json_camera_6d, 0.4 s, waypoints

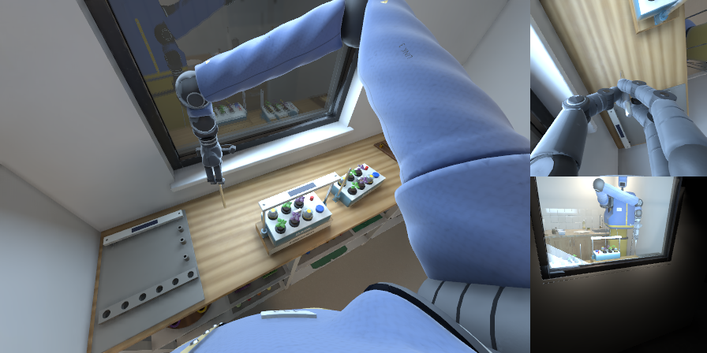R -189 5 751, -1 67 74, 6 74 -67, 0, tips 0 -5 175, 15 7 177, -15 6 177. Base. Camera 885, 0 -67 -74
{"arm": {"position": [-0.189, 0.005, 0.751], "rotation": [0.998, -0.038, 0.043, 0.057, 0.738, -0.673], "gripper": 0.000, "thumb": [0.000, -0.005, 0.175], "index": [0.015, 0.007, 0.177], "middle": [-0.015, 0.006, 0.177]}, "base": [0.000, 0.000, 0.000]}

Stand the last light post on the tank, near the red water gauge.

{"arm": {"position": [-0.046, -0.040, 0.771], "rotation": [0.998, -0.043, 0.037, 0.057, 0.734, -0.677], "gripper": 0.000, "thumb": [0.000, 0.000, 0.173], "index": [0.015, 0.004, 0.175], "middle": [-0.015, 0.002, 0.175]}, "base": [0.000, 0.000, 0.000]}
